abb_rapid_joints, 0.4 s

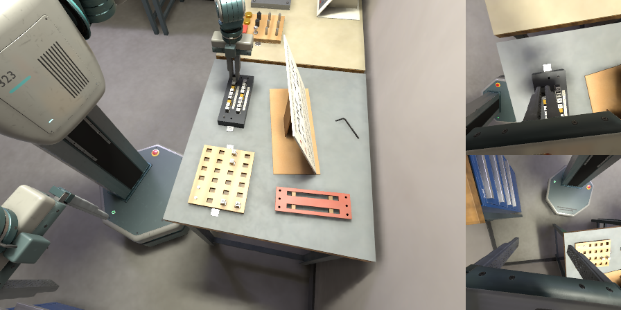R joints 101 57 -77 138 -69 101 -97, 393 -260 1074, 0 0 -100, 0 100 0, 128. L joints 80 85 -94 135 79 -80 -25, 374 430 864, 0 0 -100, 97 26 0, 11. Torso joints 687. Base. Camera 701 -162 1540, -24 38 -89, 89 44 -5
T_ROB_R: MoveAbsJ [101.3,57.5,-76.5,137.9,-68.6,100.5,-96.8], vmax, fine, tool0;
T_ROB_R: g_MoveTo 128.0;
T_ROB_L: MoveAbsJ [79.5,85.5,-94.5,134.7,78.8,-79.8,-24.8], vmax, fine, tool0;
T_ROB_L: g_MoveTo 11.0;
Set_torso [687.5];
Set_base [0.0,0.0,0.0];

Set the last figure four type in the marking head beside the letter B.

T_ROB_L: MoveAbsJ [78.1,85.1,-95.3,134.3,77.1,-78.2,-24.6], vmax, fine, tool0;
T_ROB_L: g_MoveTo 7.0;
